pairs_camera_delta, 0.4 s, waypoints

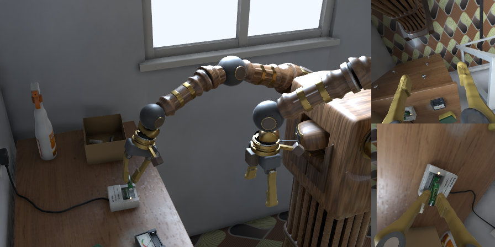R -165 161 1216, -34 86 37, -86 -13 -50, 12. L 192 164 1039, 1 86 50, 33 47 -82, 100. Camera 824, 0 -86 -51

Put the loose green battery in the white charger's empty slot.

R: position x=+3 y=+12 z=+3 rotation rx=+1.6 ry=-0.8 rz=+0.3 grip=-12 | L: position x=+0 y=+0 z=+0
